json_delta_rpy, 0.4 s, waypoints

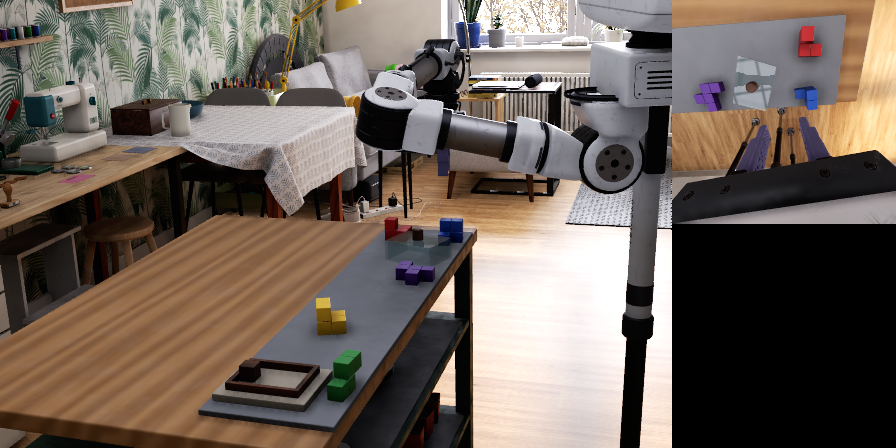R 459 -353 1055, -1 1 -100, -19 -98 -1, 41. Base. Camera 687 1490 1466, 0 -96 -27, -100 2 -4

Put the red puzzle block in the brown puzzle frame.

{"arm": {"position": {"x": 107.6, "y": -84.5, "z": -92.1}, "rotation": {"roll": -0.2, "pitch": -0.4, "yaw": -11.8}}, "base": {"forward": -0.2, "left": -0.1, "turn_left": 0.0}}
